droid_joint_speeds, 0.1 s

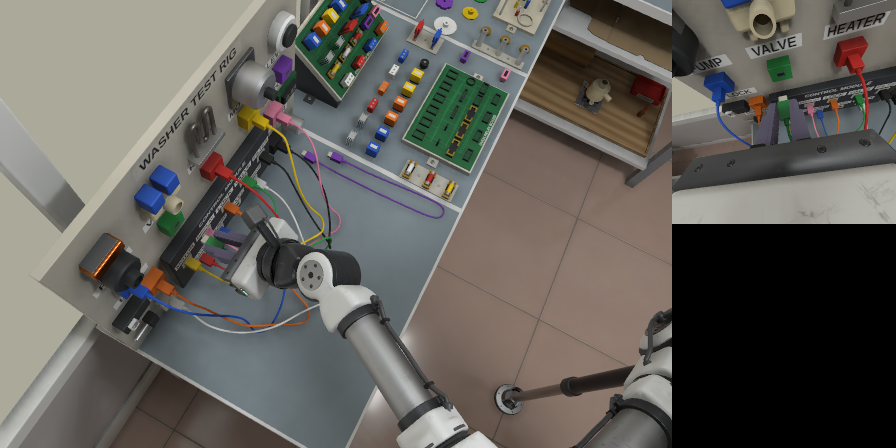R joints -85 105 99 104 -57 -37 120, 828 327 295, 79 22 -58, 27 -96 0, 16. Torso joints 683. Camera 544 465 1095, 21 -34 -92, -72 -69 9

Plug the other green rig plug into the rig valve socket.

[0.27, -0.07, 0.08, -0.39, -0.11, 0.08, 0.16, 1.00, 0.000]
